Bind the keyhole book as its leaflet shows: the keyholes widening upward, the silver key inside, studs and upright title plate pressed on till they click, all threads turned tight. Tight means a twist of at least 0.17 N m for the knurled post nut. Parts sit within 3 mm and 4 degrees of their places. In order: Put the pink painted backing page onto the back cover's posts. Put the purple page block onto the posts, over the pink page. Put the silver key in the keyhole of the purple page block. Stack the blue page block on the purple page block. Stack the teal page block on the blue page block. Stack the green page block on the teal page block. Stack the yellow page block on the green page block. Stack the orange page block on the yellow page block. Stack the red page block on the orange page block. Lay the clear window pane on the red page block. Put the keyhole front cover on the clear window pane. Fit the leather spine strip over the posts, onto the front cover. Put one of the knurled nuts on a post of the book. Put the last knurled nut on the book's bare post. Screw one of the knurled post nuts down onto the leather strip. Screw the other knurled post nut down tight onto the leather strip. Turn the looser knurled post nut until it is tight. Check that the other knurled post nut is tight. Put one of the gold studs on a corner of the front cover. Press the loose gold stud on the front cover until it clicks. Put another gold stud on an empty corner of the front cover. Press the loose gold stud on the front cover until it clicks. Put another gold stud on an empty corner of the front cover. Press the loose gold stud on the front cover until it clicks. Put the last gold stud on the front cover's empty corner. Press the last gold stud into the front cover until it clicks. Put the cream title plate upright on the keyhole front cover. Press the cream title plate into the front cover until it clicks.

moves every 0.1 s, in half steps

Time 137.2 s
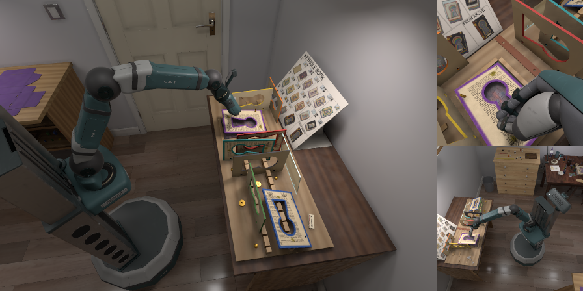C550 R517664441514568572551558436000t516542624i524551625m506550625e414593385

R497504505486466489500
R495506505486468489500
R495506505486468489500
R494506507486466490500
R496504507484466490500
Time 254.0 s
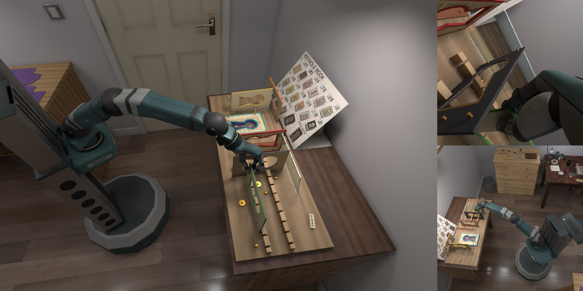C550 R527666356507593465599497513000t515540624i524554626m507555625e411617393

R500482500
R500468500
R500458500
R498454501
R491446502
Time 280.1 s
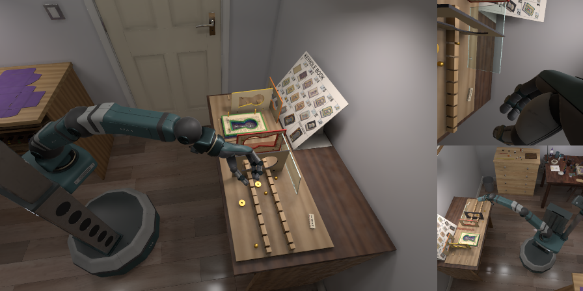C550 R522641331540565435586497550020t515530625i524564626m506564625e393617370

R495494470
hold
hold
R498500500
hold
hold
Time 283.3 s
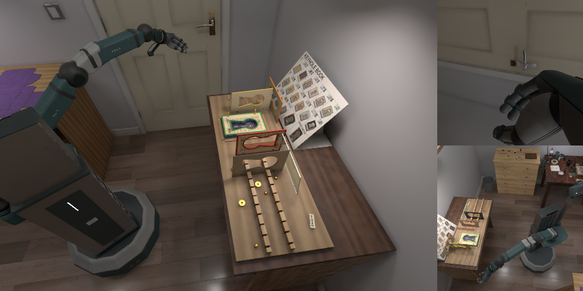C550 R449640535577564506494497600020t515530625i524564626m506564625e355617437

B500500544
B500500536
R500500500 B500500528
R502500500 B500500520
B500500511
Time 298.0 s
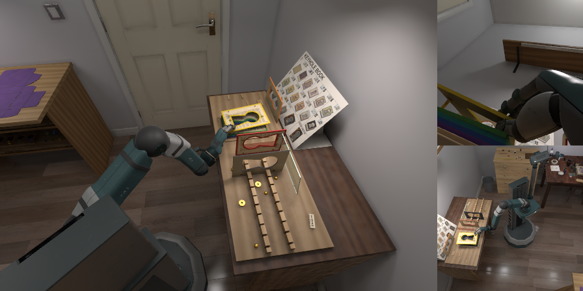C550 R514685425564520574522403507000t516538625i525552626m507554624e449623354

R482504500500498502500
R484502500
R489502502
R492504500
R490504500498498501500
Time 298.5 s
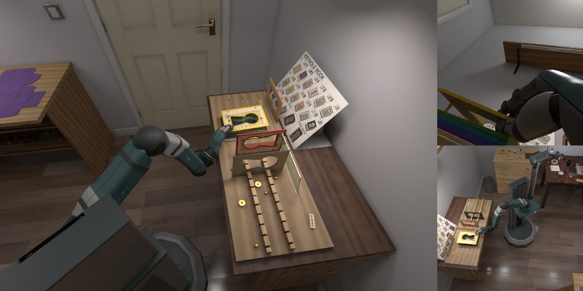C550 R511685425563520575522403507000t516538625i525552626m506554624e448623354

R494502501
R499502504
R500502502500500500500
hold
hold
Rt502511496i498494497m500497499
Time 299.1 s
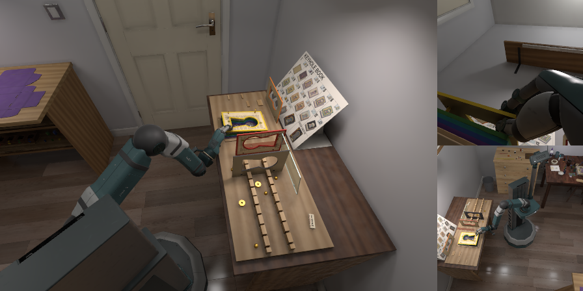C550 R511685425563521575522403508000t516539625i525553626m506554624e447622354

Rt500499500i500499500m500499500
Rt500498500i500502500m500502500
Rt500496500i500504500m500504500
Rt500491500i500512500m500509500
Rt500489500i500512500m500510501
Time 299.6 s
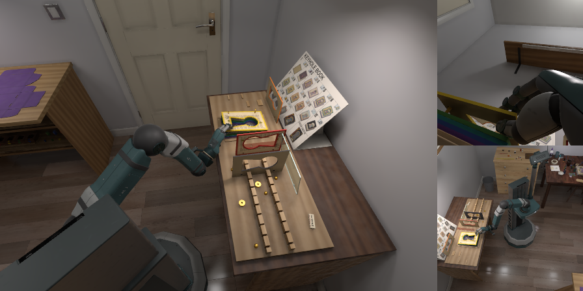C550 R511684425563521575522403508008t516538623i525561626m507561624e447622354

R500504500t499488500i499506499m500506500
Rt499487501i499500499m500501500
Rt499486502
Rt499484502
R502508500498500501500t498483502i500499500
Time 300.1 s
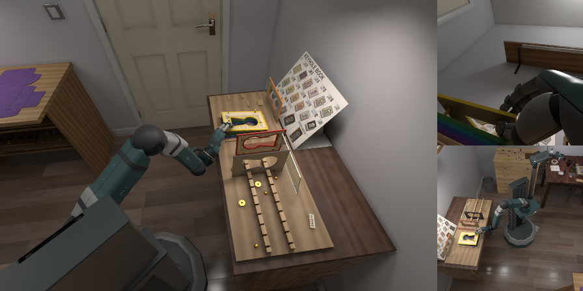C550 R511684425563521575522403508013t516536622i524564625m507564625e447621354

R503508503491502504500t498482502
R503508503484502508500t498482502
R503506505477502511500t497483502
R505504505474502512500t497483502
R503502505472502512500t497484502
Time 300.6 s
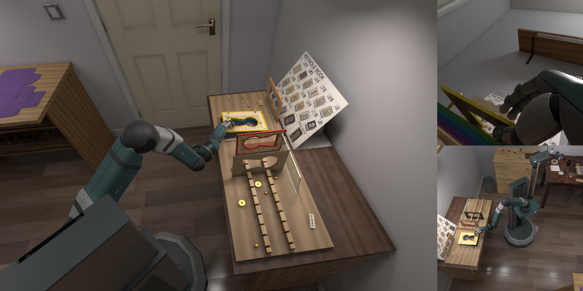C550 R512684426562539568531408525021t516528624i524563625m507564625e443614350

R501502502472502512500t497486502m500499501
R500502500477502511500
R495502495484500506500t496489501
R485502484491500504500t496490502
R476502478t497491501
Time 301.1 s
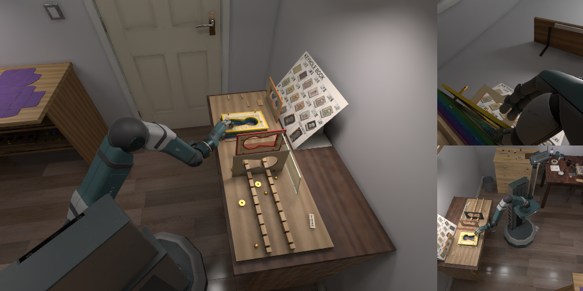C550 R511684425559552561537415537022t514526625i524563625m507563626e439606346

R475502476t498492501
R475502476t499494501
R477502476t500495501
R482502481t501496501
Rt502502500
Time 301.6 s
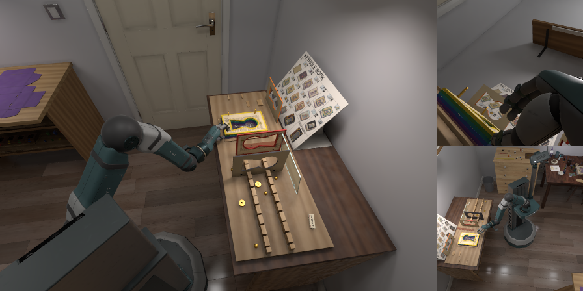C550 R505684419559553561537415538027t513522626i524563625m507563626e436603343

Rt502507499
R500498500t501508499
hold
R500488500t500502499i500501500m500501499
R501470502
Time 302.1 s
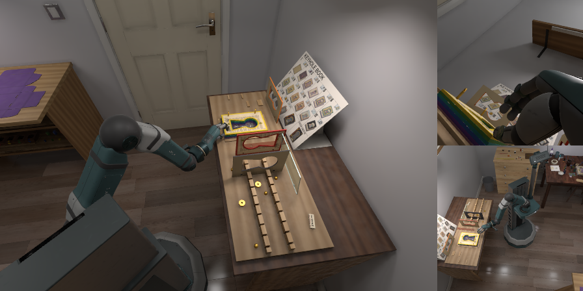C550 R505682419559553561537415538019t515530625i524564625m507563625e436602343

R496458516499498504500m500501500
R484458539497492514500
R473462563495488521500
R463466580494486525500
R454468588493486529500
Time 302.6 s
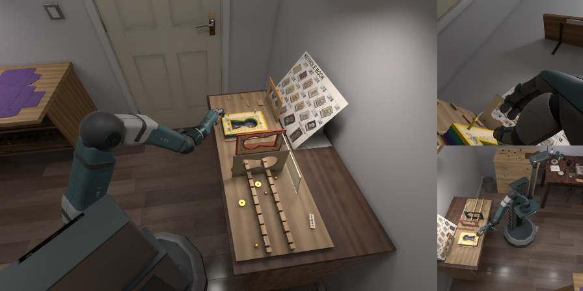C550 R498672433544564563547424545020t515529624i524564625m507564625e428596340

R448472588491486531500
R444472587489486528500
R442472587489486528500
R441472585489488528500
R437472584488488526500
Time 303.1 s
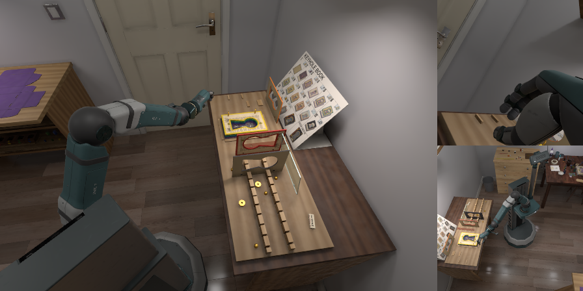C550 R482665456518578559558443558020t515529624i524564625m507564625e421594342

R433472583488490526500
R430474580488490526500
R426474577486490523500
R427474573484492523500
R425476573484492523500
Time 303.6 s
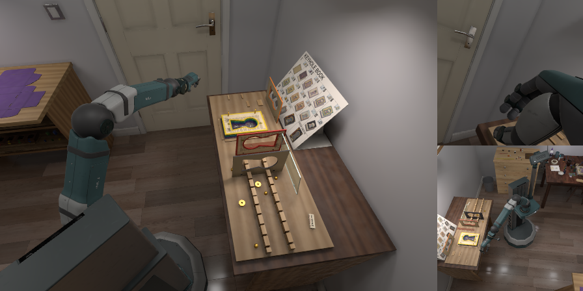C550 R463659476495587548564465569020t515529624i524564625m507564625e417598350

R422476570485494521500
R418476569485494519500
R417476565483494519500
R417478563483494519500
R418478559484496517500
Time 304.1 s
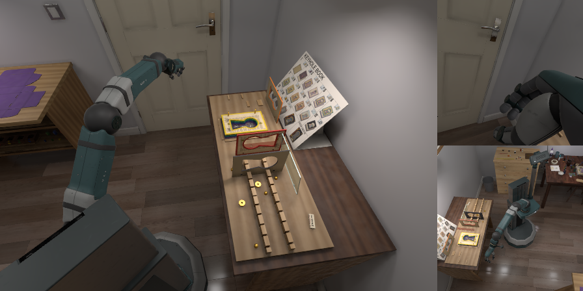C550 R441653492477591534564488576020t515529624i524564625m507564625e414609364

R429482549487496513500
R447486535489498510500
R466490521
R484494508500500502500
hold
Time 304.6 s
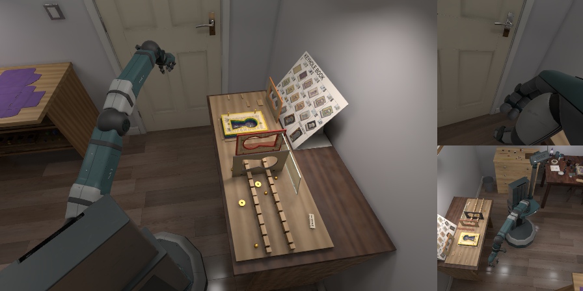C550 R431650498471592527563497577020t515529624i524564625m507564625e412625375

R498500500500500500500
hold
B500500497
B500500489
B500500478
R502500500 B500500466
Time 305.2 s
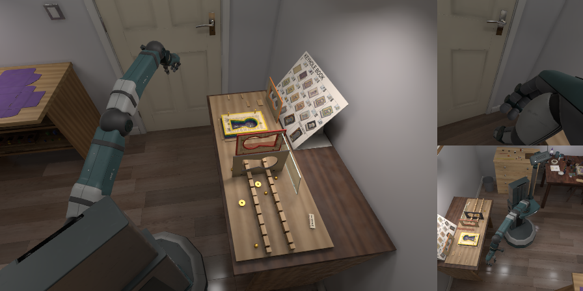C550 R440650497472592528567497575020t515529624i524564625m507564625e414625375

R502500500 B500500455
R502500499 B500500445
R502498499 B500500437
B500500431
B500500426
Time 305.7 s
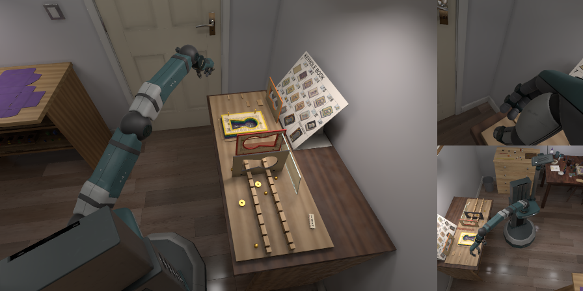C550 R485650484479592534582497558020t515529624i524564625m507564625e432625372

R502500500 B500500422
B500500421
B500500420
B500500422
B500500427
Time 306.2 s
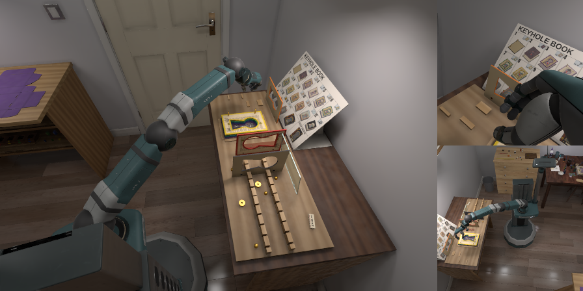C550 R537650454490592538595497532020t515529624i524564625m507564625e454625361

B500500432
B500500439
R498500500 B500500447
B500500457
B500500468
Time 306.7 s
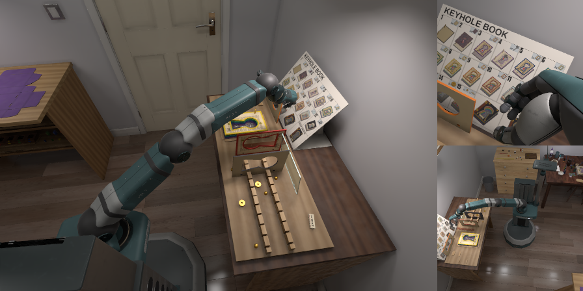C550 R567650425498592540599497512020t515529624i524564625m507564625e467625349

R500500502 B500500479
hold
R498500501 B505500498
B516500501
B528500501
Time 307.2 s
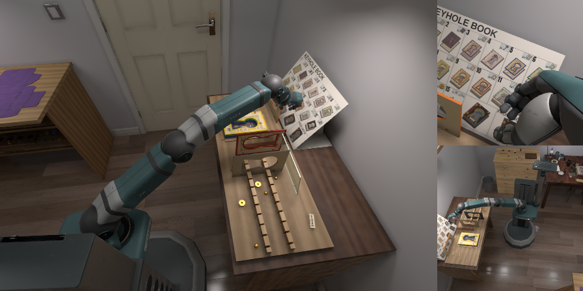C550 R569650425499592540599497510020t515529624i524564625m507564625e469625350

B539500501
B549500500
B557500500
B563500500
B565500500
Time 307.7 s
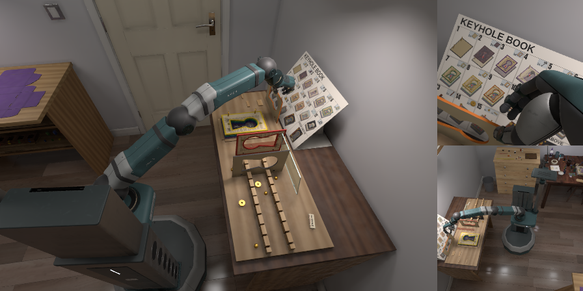C550 R568650454499592540599497510020t515529624i524564625m507564625e468625377

B566500500
B564500500
B561500499
B554500499
B545500500
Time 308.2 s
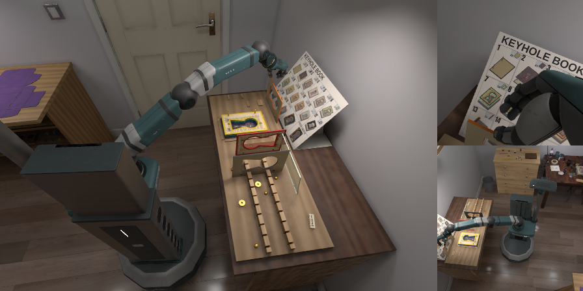C550 R568650486499592540599497510020t515529624i524564625m507564625e467625409

B535500500
B523500500
R500498498 B511500500
hold
hold
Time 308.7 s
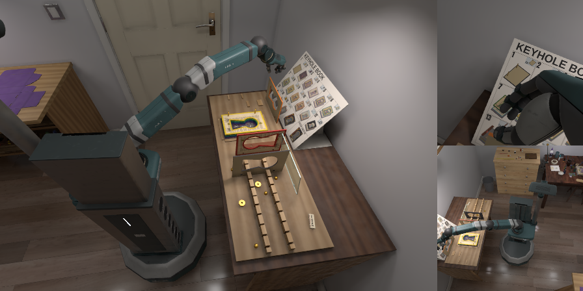C550 R567650494499592540599497510020t515529624i524564625m507564625e467625420

hold
hold
R499518498t500499500i500501500m500501500
R497538493498498500500
R496546493498498501500
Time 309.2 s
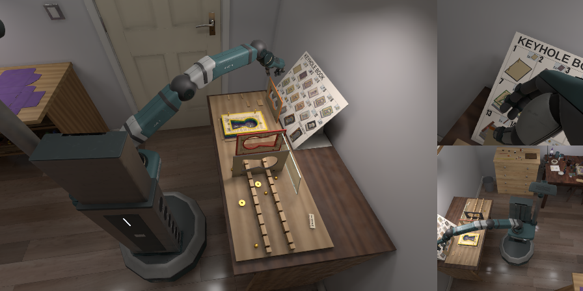C550 R567655493498592539599497510022t515529624i524565625m507565625e466622419

R496544493
R499540496
R499532498
R500530500
R500524500
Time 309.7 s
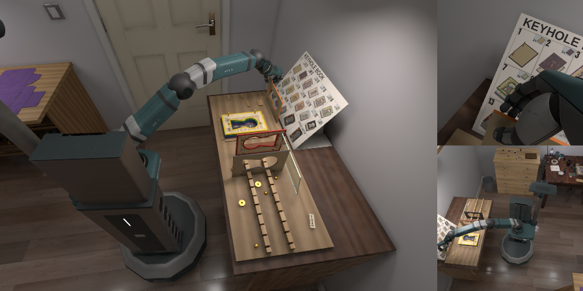C550 R567665492498592538599498510022t515528624i524565625m507565625e465620418

R500516500
hold
hold
Rt500505500i500496500m500495500
hold
Rt500505500i500496500m500495500
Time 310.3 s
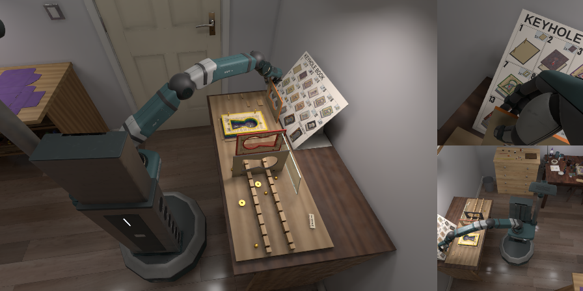C550 R567666492498592538599498510015t515532624i524562625m507562625e465620418

Rt500504500i500495500m500495500
Rt500504500m500495500
Rt500504500i500495500m500495500
Rt500504500i500495500m500494500
Rt500504500i500495500m500495500
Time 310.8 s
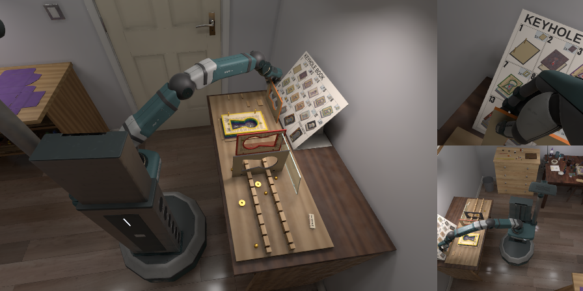C550 R567666492498592538599498510003t515537625i524556625m507555626e465620419

Rt500499500i499495500m500500499
Rt501508497i499498498m499496497
Rt502516494i498495497m499493496
Rt502522491i498493496m499490495
Rt502519493
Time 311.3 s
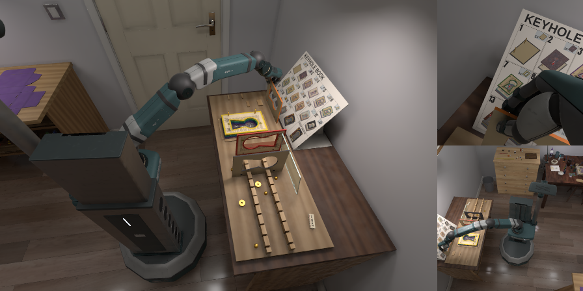C550 R567666492498592538599498510000t515539624i524553625m507554625e465620419

hold
R500498498500500500500
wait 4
R500500502
hold
hold
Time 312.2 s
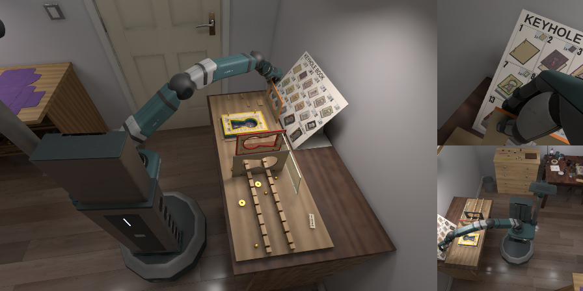C550 R567666492498592538599498510000t515539624i524553625m507554625e465620419

hold
R500482500
R498464500
R496452499
R493446496
